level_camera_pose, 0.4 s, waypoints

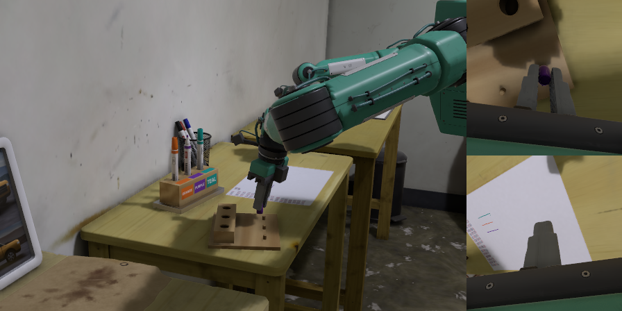R 187 449 1798, -25 90 -35, 53 43 73, 0. L 76 500 1318, -17 98 11, 53 0 85, 14. Camera 550, 1 28 96, 100 -2 0
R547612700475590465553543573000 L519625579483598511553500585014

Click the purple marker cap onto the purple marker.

L501594597471594518553500585000
